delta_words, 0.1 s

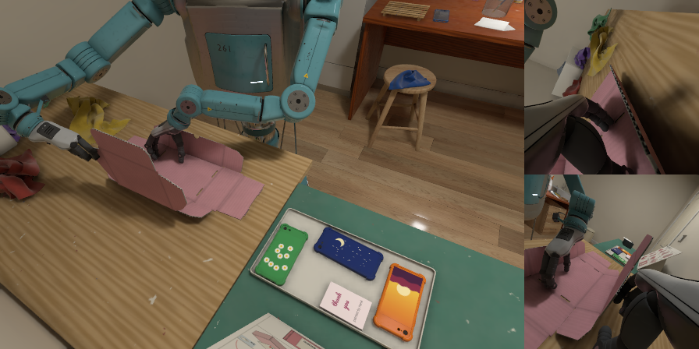R -500 552 574, 23 97 10, 88 -16 -46, 25, tips 16 19 107, 16 75 107, 6 43 75. L -333 648 663, -9 95 -29, 96 1 -27, 70, tips 13 -4 124, 19 -90 125, 4 -88 125. Base. Camera 664, -5 75 66, 100 6 0

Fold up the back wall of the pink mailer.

R right 1 down 9 tipaway 1 ccw 9 tipright 1 open 1t500500500i500500500m500500500 L right 5 down 17 near 2 tipaway 1 tipright 1 close 1t503499501i502501501m500500500 B500500500
